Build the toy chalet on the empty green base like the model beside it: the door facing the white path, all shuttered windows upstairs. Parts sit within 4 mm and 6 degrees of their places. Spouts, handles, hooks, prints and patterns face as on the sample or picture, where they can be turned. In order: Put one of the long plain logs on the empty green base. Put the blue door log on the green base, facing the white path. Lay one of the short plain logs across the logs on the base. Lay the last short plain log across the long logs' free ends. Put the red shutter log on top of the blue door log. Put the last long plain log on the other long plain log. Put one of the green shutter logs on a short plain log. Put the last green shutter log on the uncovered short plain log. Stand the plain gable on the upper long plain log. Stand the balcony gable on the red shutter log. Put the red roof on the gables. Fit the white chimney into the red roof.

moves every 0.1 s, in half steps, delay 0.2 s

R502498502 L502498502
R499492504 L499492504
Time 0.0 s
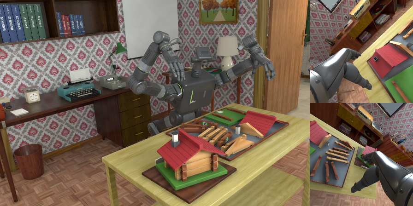C518 R523576598500600500551500414096t515488623i521606624m504606625r487607622l472604602e466590631 L647593633500600500449500586096t515512623i521394624m504394625r487393622l472396602e672580714

R499482506e500486502 L499482506498500500500e500500492
R498468510498500500500e497474505 L498468508e498496489
R498458510e496464507 L498456510e494484490
R498452508498500500500e503460503 L498452508e490476490
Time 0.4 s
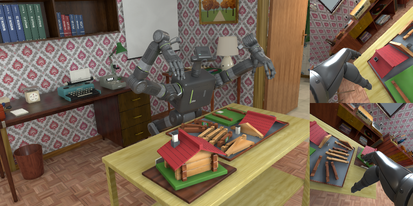C518 R522574598500600500551500414096t515488623i521606624m504606625r487607622l472604602e466589631 L647590633500600500449500586096t515512623i521394624m504394625r487393622l472396602e672580714

R501442504e508452502 L499444504e486468491
R502442502e507450504 L502444502e485464493
R502446502e503450507 L502446502498500500500e486462497
R501454504e498454508 L502454502e487464501
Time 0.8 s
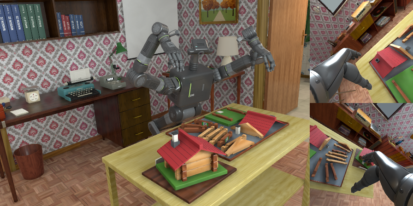C518 R522563600501600499551499414096t515488623i521606624m504606625r487607622l472604602e467580632 L646579634500600499449501586096t515512623i521394624m504394625r487393622l472396602e670575712

R502454502e498456508 L500456502e487462501
R502454502e498456508 L502456502e485462501
R502454502e500456508 L502456502e486462499
R502458502e501460506 L502460502e488466499
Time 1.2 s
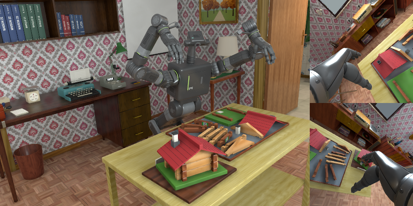C518 R522553600500600499551499414096t515488623i521606624m504606625r487607622l472604602e467570634 L646569634500600499449501586096t515512623i521394624m504394625r487393622l472396602e667567712

R502460500e499460506 L502462500500500500500e488466499
R502456500e501456506 L502456500e486464499
R502456502e501458506 L502458502e488464499
R502458502e501460504 L502460502e488466499
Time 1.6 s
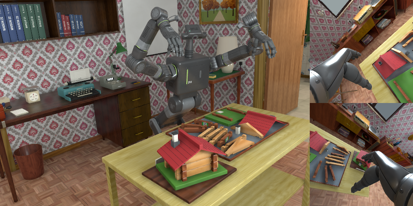C518 R522545599500600499551499414096t515488623i521606624m504606625r487607622l472604602e467561635 L646561634500600499449501586096t515512623i521394624m504394625r487393622l472396602e664559712

R503458503e501458504 L502460502500500500500e488466497
R504454501e503454505 L502456500e487464495
R502454500500500500500e503454505 L502456500e487466495
R502456500e503458503 L504458501500500500500e487468495
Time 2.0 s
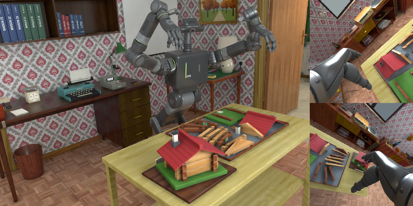C518 R522536599500600499551499414096t515488623i521606624m504606625r487607622l472604602e467552636 L646552633500600499449501586096t515512623i521394624m504394625r487393622l472396602e662552712

R502460500e503462503 L503462503e489472493
R504468501e502468502 L502470502e492478492
R504478501e498476500 L502480500502500500500e494488490
Re500488498 Le494500488
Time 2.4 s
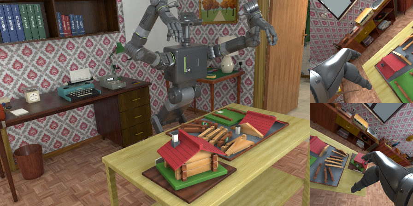C518 R522528598500600500551500414096t515488623i521606624m504606625r487607622l472604602e468543637 L647544633500600499449501586096t515512623i521394624m504394625r487393622l472396602e659545711

R502496502502500500500
hold
hold
hold
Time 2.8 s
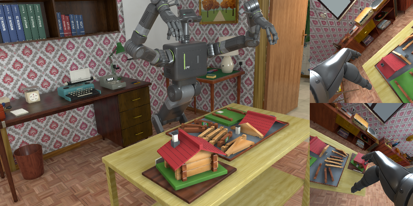C518 R523527598500600501550501414096t515488623i521606624m504606625r487607622l472604602e468540637 L647543632500600501449499586096t515512623i521394624m504394625r487393622l472396602e658544710

hold
B500497500
B501492499
R498498502 B503485498
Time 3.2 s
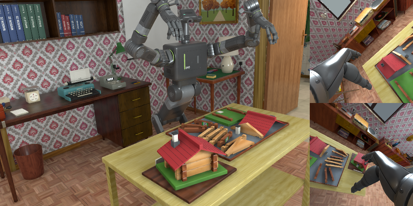C518 R523526598500600501551500414096t515488623i521606624m504606625r487607622l472604602e468540637 L647543633500600500449500586096t515512623i521394624m504394625r487393622l472396602e658544710

B504477496
R493500496500500500500 L495498497 B505470495
B506464494
B507459494
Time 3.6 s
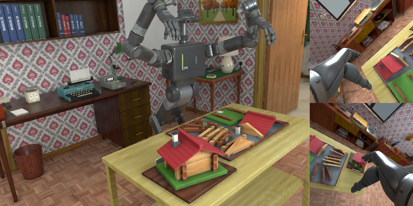C518 R517526594500600500550500413096t515488623i521606624m504606625r487607622l472604602e463540634 L641543628500600500450500587096t515512623i521394624m504394625r487393622l472396602e654544705

B508453493
B509448492
B509444491
B509441491
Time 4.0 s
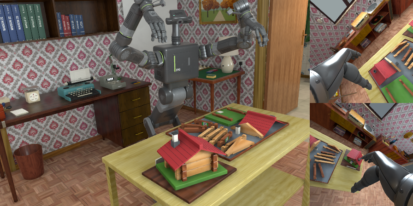C518 R499526583500600500548500412096t515488623i521606624m504606625r487607622l472604602e448540624 L625543614500600500452500588096t515512623i521394624m504394625r487393622l472396602e640544692

B510438491
B510437491
B511435490
B511434490
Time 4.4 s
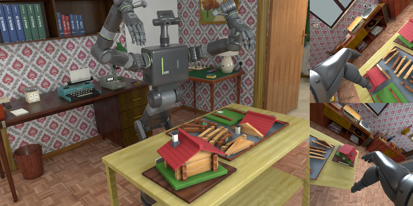C518 R475526568500600500546500411096t515488623i521606624m504606625r487607622l472604602e426540611 L601543596500600500454500589096t515512623i521394624m504394625r487393622l472396602e619544674

B511435490
B510437491
B510439491
B509442491
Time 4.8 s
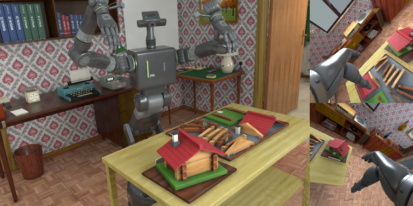C518 R448526552500600500543500410096t515488623i521606624m504606625r487607622l472604602e400540597 L575543576500600501457500590096t515512623i521394624m504394625r487393622l472396602e596544654

B509445491
B508450492
B508455493
B507460494
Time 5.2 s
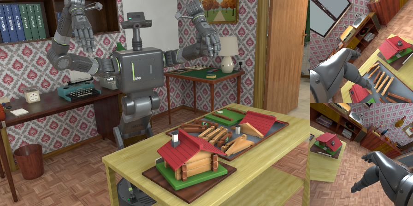C518 R424526539500600500541500409096t515488623i521606624m504606625r487607622l472604602e377540585 L552543560500600500459500591096t515512623i521394624m504394625r487393622l472396602e574544638

B506466495
B504472496
B503479497
B502486498
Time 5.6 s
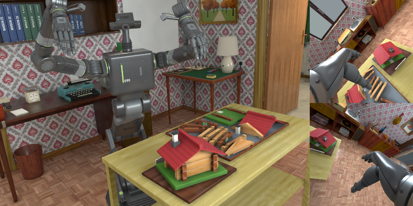C518 R408526531500600501539501408096t515488623i521606624m504606625r487607622l472604602e361540577 L536543549500600501461500592096t515512623i521394624m504394625r487393622l472396602e559544626

B501493499
hold
hold
hold
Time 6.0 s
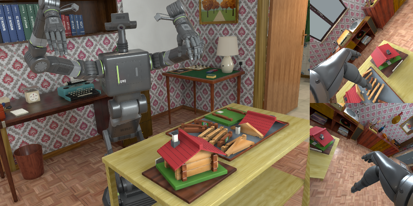C518 R403526528500600500539500408096t515488623i521606624m504606625r487607622l472604602e355540574 L531543546500600500461500592096t515512623i521394624m504394625r487393622l472396602e553544622

hold
hold
hold
hold
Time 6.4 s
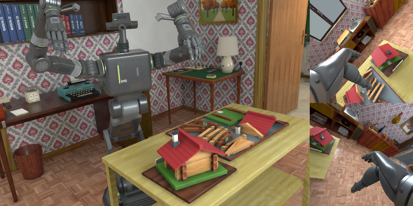C518 R404526529500600500539500408096t515488623i521606624m504606625r487607622l472604602e355540574 L532543547500600500461500592096t515512623i521394624m504394625r487393622l472396602e553544622

hold
hold
hold
Li501500500r500513502l500503502
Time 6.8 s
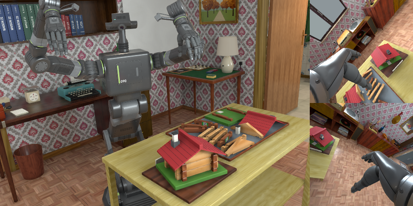C518 R404526528500600500539500408096t515488623i521606624m504606625r487607622l472604602e355540574 L531543547500600500461500592096t515512623i521394624m504394625r487393622l472396602e553544621

R500498502 L500498502i502500500m501500500r500546492l502524507
Li502500500m502500500r502561468l506556494
Lr503548450l507560465
Lr502519456l504536454
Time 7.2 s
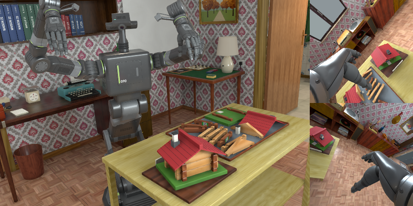C518 R403526528500600500539500408096t515488623i521606624m504606625r487607622l472604602e355540574 L531543546500600500461500592096t515512623i522395624m505394625r487427619l473413609e552544621

Ll501507468
Ll500499486
L501498504t500499500i500503501m500501500r500500497
L504504509500498500500t500494501i500510501m500507500l501500497
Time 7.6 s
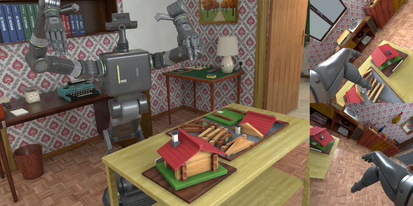C518 R403526528500600500539500408096t515488623i521606624m504606625r487607622l472604602e355540574 L531543546500600500461500592096t515512623i523394624m506394625r490460569l478462565e552544621

L511514517500494500500t500489501i500514501m500512500e520500519
L520528529500490500500t500485501i501512500m500512500e539502537
L530542541500486500500t500487500i501511500m500512500e550504550
L534560551500482500500t500488500i500511500m500512500e556510560
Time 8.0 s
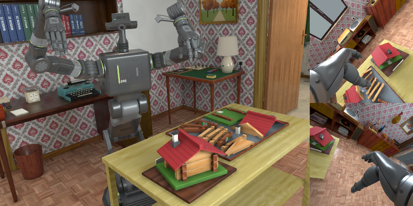C518 R403526528500600500539500408096t515488623i521606624m504606625r487607622l472604602e355540574 L532544548500600501459500591088t515506624i523405626m506401625r490460566l479461560e554544623

L539574556500480502500t500487500i500511500m500512500e557530558
L539582556500480502500t500487500i500511500m500512500e552546553
L537588553500480500500t500489500i500512500m500512500e546552549
L534592551500480500500t500491500i500506500m500510500e540548552
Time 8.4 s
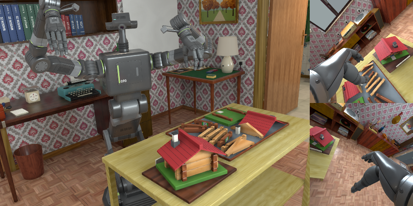C518 R404526528500600500539500408096t515488623i521606624m504606625r487607622l472604602e355540574 L539558558500600500447500585052t515487624i524421626m506418625r490460566l479461560e566547634

L532594548502482500500t500498500i500504500m500505500
L531594546502484500500t500497500m501503500
L529598543500484500500t500498499i500503499m500502499
L528598539500486500500t499500500i500501500m500501500
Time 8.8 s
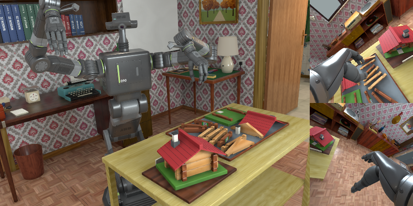C518 R404526528500600500539500408096t515488623i521606624m504606625r487607622l472604602e354540574 L546578568500600500436500577033t515478624i524430626m506429625r490460566l479461560e574557645

L527596537500486500500t500498500i500502500m500501500
L523602534500488500500t501492498i499504499m500504499r500500498l500500498
L520600531500488500500t500499500i500499500m501500500r501500500l501500500e512536540
L518602529500490500500m500499500r500500501l500500501e508534537
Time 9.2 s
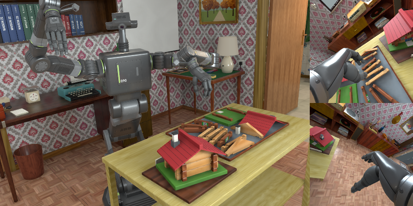C518 R404526528500600500539500408096t515488623i521606624m504606625r487607622l472604602e354540574 L552599576500600500428500570029t515476624i524432625m506431625r490460566l479461560e579568655

L517604526500492500500m500498501r500500501l500500501e505542534
L514604522500492500500e500546527
L510604519500494500500
L507596514500496500500
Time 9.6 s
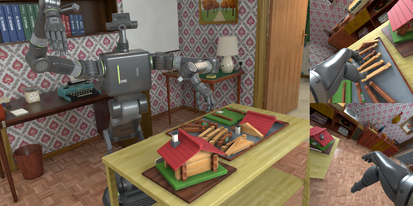C518 R404526528500600500539500408096t515488623i521606624m504606625r487607622l472604602e355540574 L556621581500600500424500565029t515475624i524431625m506431625r490460566l479461560e581576663

L504582509500496500500
L503562505
L502544502
L500522502
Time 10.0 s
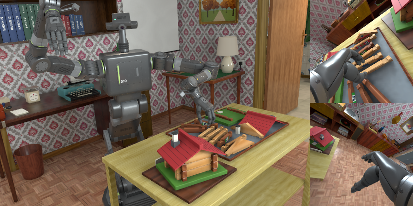C518 R404526528500600500539500408096t515488623i521606624m504606625r487607622l472604602e355540574 L557640584500600500421500562030t515475624i524431625m506431625r490460566l479461560e580585666

L500506502
hold
hold
hold
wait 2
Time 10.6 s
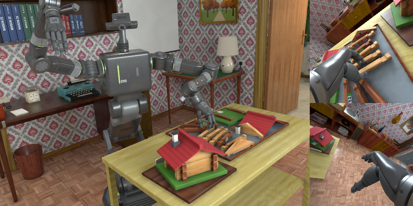C518 R404526528500600500539500408096t515488623i521606624m504606625r487607622l472604602e355540574 L557645584500600500421500562030t515475624i524431625m506431625r490460566l479461560e580587667

hold
L500506502t500497500i500504500m500503500
L500514502t501492499i500504499m500504499r500500499l500500499
L498518502t500498500i500502500m500502500r500499500l501500500
L500516502t500494499i500503499m500503499
L500514502t501487497i499507499m500507498r500500497l500500498
L500512502498500500500t500499500i500501500m500501500r500501500l499500500
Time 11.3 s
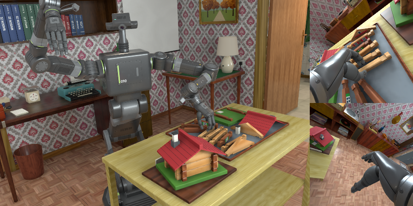C518 R404526528500600500539500408096t515488623i521606624m504606625r487607622l472604602e355540574 L557647584500600500421500562021t516471624i524434625m506434625r490460566l479461559e579588667

L497512503492500492500t499506501i500497501m500498501r500500501l500500501
L497512505487500483500t499509502r500500502
L495512505484500478500m500498501e496512499
L495510503484500480500
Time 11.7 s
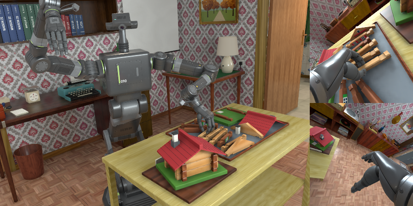C518 R404526528500600500539500408096t515488623i521606624m504606625r487607622l472604602e355540574 L557650584502600498421503562016t515467623i524436625m506436625r490460565l478461559e579590667

L498504502489500487500
L500502502
hold
hold
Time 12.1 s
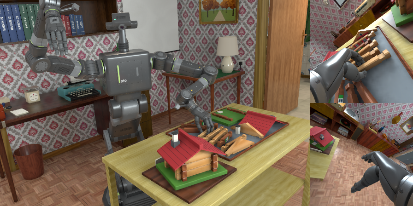C518 R404526528500600500539500408096t515488623i521606624m504606625r487607622l472604602e355540574 L557652584515598488423519561023t515472624i524434625m506435626r490460566l479461560e578593667

Lt500494500i500505500m500506500
hold
Li500505500m500506500
Lt500499500i500501500m500502499
Lt501493498i500503499m500504498r500500499l500500499
